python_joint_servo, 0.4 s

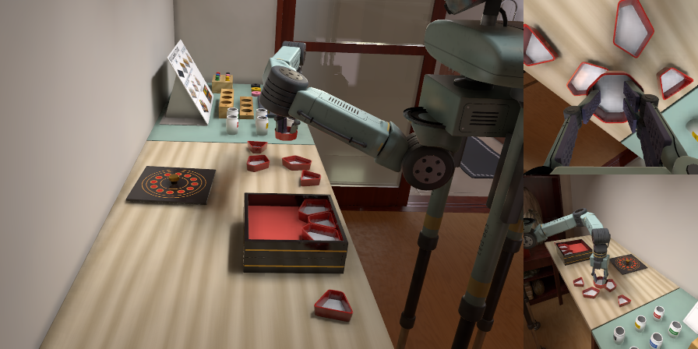R joints 11 110 87 93 71 91 -149, 497 -457 116, 1 -1 -100, 71 -71 1, 41. Torso joints 578. Base. Camera 650 952 621, -5 -90 -43, -100 3 4
arm.servo_j([0.187, 1.915, 1.525, 1.620, 1.232, 1.589, -2.604])
arm.gripper.move(0.041)
torso.move(0.578)
base.move(0.000, 0.000, 0.000)

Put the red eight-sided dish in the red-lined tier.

arm.servo_j([-0.138, 1.941, 1.416, 1.895, 1.172, 1.591, -2.575])
arm.gripper.move(0.042)
